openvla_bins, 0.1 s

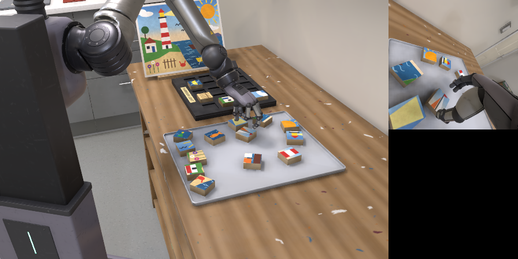R 147 -25 1117, 6 86 51, 76 29 -58, 51, tips 13 7 105, 20 71 105, 5 71 105, -8 34 55. Base. Camera 610, -5 -86 -51

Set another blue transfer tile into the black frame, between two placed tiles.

128 128 128 128 128 128 162 128 128 128 128 128 128 128 128 128 128 128 128 128 128 128
